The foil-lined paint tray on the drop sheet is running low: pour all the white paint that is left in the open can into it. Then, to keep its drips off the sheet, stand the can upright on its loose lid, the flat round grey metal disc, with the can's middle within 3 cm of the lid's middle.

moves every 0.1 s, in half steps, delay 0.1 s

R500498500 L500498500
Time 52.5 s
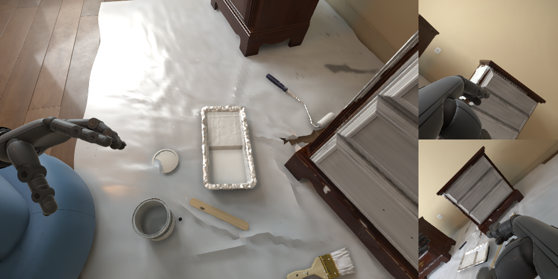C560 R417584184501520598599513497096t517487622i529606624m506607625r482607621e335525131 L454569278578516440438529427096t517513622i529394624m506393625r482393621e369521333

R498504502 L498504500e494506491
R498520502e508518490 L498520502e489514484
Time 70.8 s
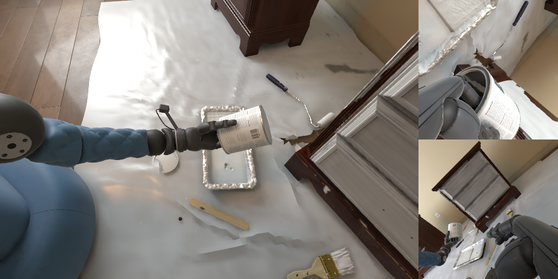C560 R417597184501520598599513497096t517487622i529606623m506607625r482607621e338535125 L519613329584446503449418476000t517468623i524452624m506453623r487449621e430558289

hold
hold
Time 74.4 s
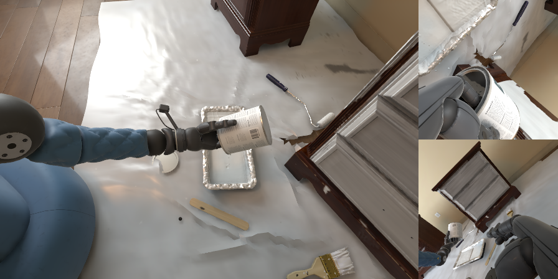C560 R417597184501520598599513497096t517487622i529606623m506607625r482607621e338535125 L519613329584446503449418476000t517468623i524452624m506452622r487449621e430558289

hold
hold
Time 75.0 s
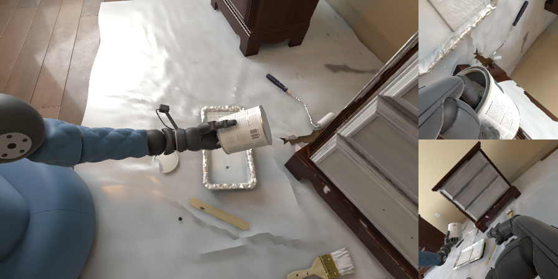C560 R417597184501520598599513497096t517487622i529606624m506607625r482607621e338535125 L519613329584446503449418476000t517468623i524452624m506452622r487449621e430558289

hold
hold
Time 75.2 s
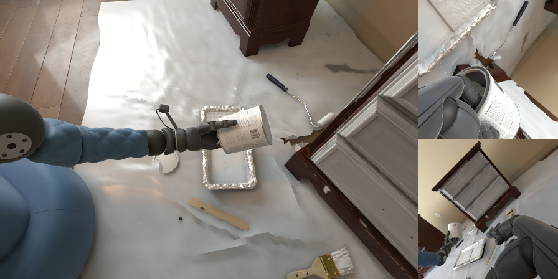C560 R417597184501520598599513497096t517487622i529606623m506607625r482607621e338535125 L519613329584446503449418476000t517468623i524452624m506452622r487449621e430558289

hold
Lm500500501
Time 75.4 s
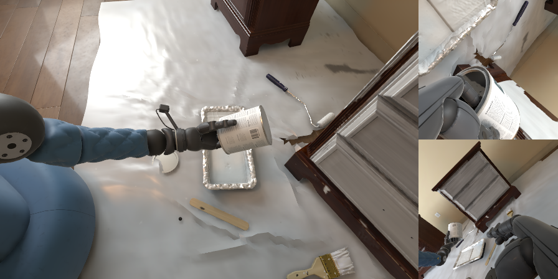C560 R417597184501520598599513497096t517487622i529606623m506607625r482607621e338535125 L519613329584446503449418476000t517468623i524452624m506452622r487449621e430558289

hold
Lm500504498r500505498
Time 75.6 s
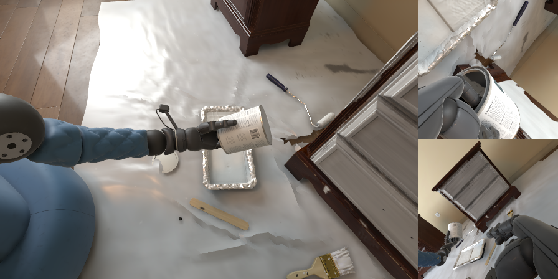C560 R417597184501520598599513497096t517487622i529606623m506607625r482607621e338535125 L519613329584446503449418476000t517468623i524452624m506452622r487449621e430558289

hold
hold
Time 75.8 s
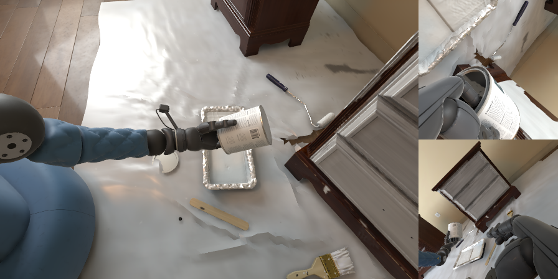C560 R417597184501520598599513497096t517487622i529606623m506607625r482607621e338535125 L519613329584446503449418476000t517468623i524452624m506452623r487449621e430558289

hold
hold
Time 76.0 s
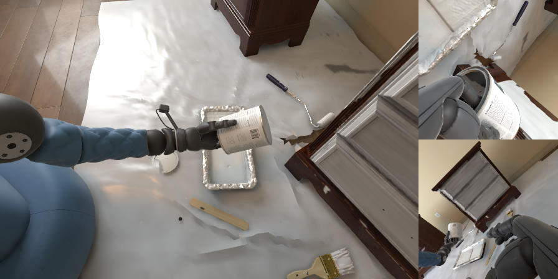C560 R417597184501520598599513497096t517487622i529606624m506607625r482607621e338535125 L519613329584446503449418476000t517468623i524452624m506453622r487449621e430558289

hold
hold
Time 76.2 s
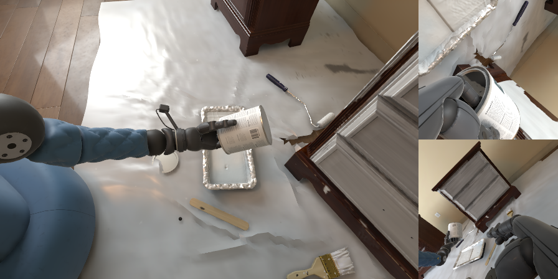C560 R417597184501520598599513497096t517487622i529606623m506607625r482607621e338535125 L519613329584446503449418476000t517468623i524452624m506453622r487449621e430558289

hold
hold
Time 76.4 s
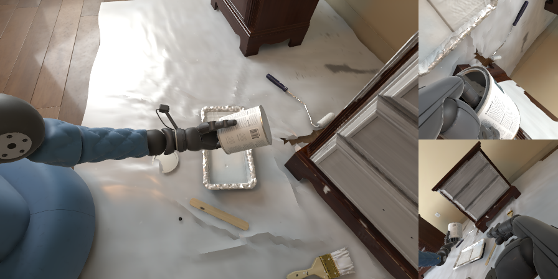C560 R417597184501520598599513497096t517487622i529606623m506607625r482607621e338535125 L519613329584446503449418476000t517468623i524452624m506453622r487449621e430558289

Lm500502499r500506497
L502498500503500504500
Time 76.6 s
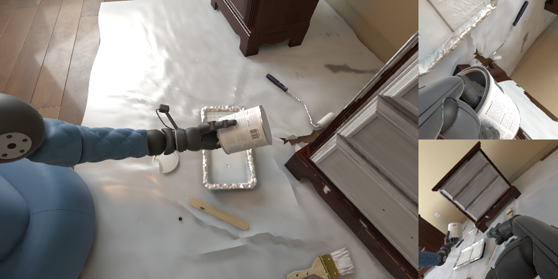C560 R417597184501520598599513497096t517487622i529606623m506607625r482607621e338535125 L519613329584446503449418476000t517468623i524452624m506453622r487449621e430558289

L510504498506500511500
L517512495514500522500
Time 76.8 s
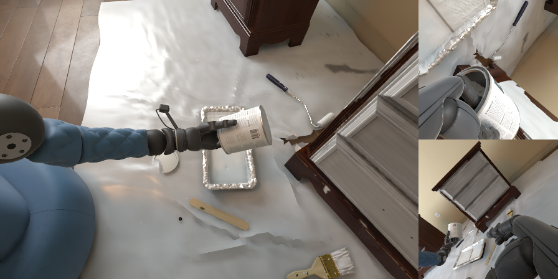C560 R417597184501520598599513497096t517487622i529606623m506607625r482607621e338535125 L519613329585447503450417476000t517468623i524452624m506453622r487449621e430558289

L526520489520500531500
L532528486525500538500
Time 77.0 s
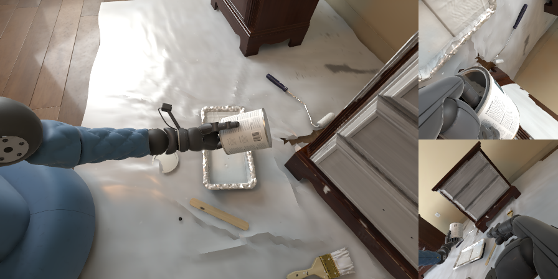C560 R417597184501520598599513497096t517487622i529606623m506607625r482607621e338535125 L521615328589454500456415472000t517468623i524452624m506453622r487450621e430558287

L534532484530504541500
L532532484532508541500
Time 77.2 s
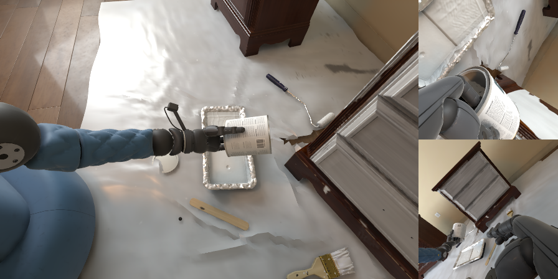C560 R417597184501520598599513497096t517487622i529606623m506607625r482607621e338535125 L525619327594467497468412464000t517468623i524452624m506453622r487450621e430558285

L531530482534510541500
L531528478534512541500
